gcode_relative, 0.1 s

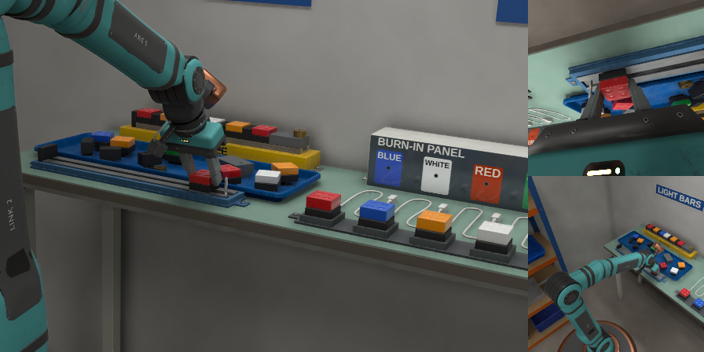R 613 4 43, 48 -3 -88, 5 100 0, 43. Camera -712 -676 453, 89 37 -26, 40 -92 5

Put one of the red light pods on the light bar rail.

G91 G1 X1.5 Y11.9 Z0.0 A0.3 B0.4 C-0.1 S32.9
